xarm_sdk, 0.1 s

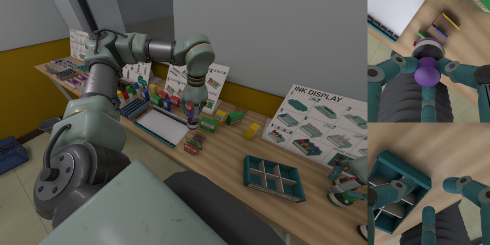R 483 -254 988, 0 0 -100, -90 -44 0, 40, tips 0 -28 147, 24 14 146, -24 14 147. L 402 255 1050, 0 0 -100, 97 -26 0, 25, tips 0 20 146, 19 -11 146, -18 -10 146. Base. Head 39 47. Camera 88 48 1408, 52 43 -73, 64 -77 0
right.set_servo_cartesian([483.5, -254.4, 988.3, -179.9, 0.2, -63.7])
right.set_gripper_position(238)
right.move_thumb(0.0, -27.9, 146.9)
right.move_index(24.1, 14.1, 146.5)
right.move_middle(-24.0, 13.9, 146.5)
left.set_servo_cartesian([401.7, 254.7, 1050.1, -179.9, 0.0, 75.0])
left.set_gripper_position(152)
left.move_thumb(0.0, 19.6, 145.7)
left.move_index(19.3, -10.8, 146.1)
left.move_middle(-17.6, -10.3, 146.0)
base.move(0.0, 0.0, 0.0)
head.move(39.5, 47.1)

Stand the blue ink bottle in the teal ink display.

right.set_servo_cartesian([483.1, -253.6, 988.8, -179.9, 0.1, -63.7])
right.move_thumb(0.0, -28.1, 147.0)
right.move_index(24.3, 14.3, 146.6)
right.move_middle(-24.3, 14.2, 146.6)
left.set_servo_cartesian([401.3, 255.6, 1050.5, -180.0, 0.1, 75.0])
left.set_gripper_position(65)
left.move_thumb(0.0, 5.6, 139.5)
left.move_index(-0.2, 0.2, 135.8)
left.move_middle(1.5, 0.4, 135.6)
base.move(13.0, -40.4, 2.7)
head.move(39.4, 47.0)
